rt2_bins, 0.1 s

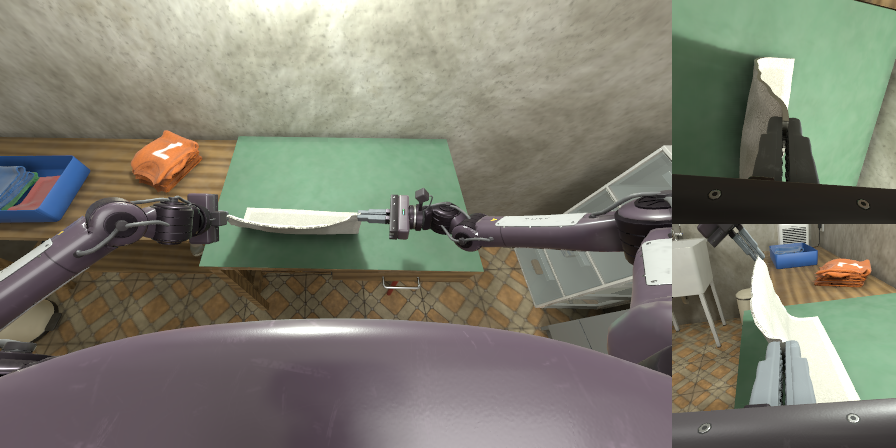R 475 -71 184, 13 98 -16, 99 -13 2, 3. L 470 299 191, 57 -1 -82, 82 -1 57, 3. Base. Head 0 60. Camera 122 1 759, 50 0 -87, 0 -100 0

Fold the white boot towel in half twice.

0 126 128 125 127 130 129 255 125 128 125 130 131 128 255 128 128 128 128 128
